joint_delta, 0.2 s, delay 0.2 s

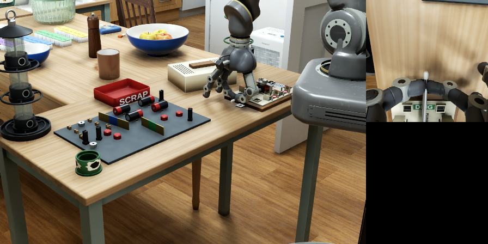R joints 25 23 -2 137 -6 19 -8, 387 -174 792, 3 -4 -100, 92 -40 4, 0, tips 0 -14 158, 30 95 176, 0 8 161, -30 95 176. Torso joints 701. Base. Camera -20 1280 1403, 34 -84 -42, -93 -37 1

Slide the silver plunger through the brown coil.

R510501500499499500491500t500509495i500500500m500486492r500500500
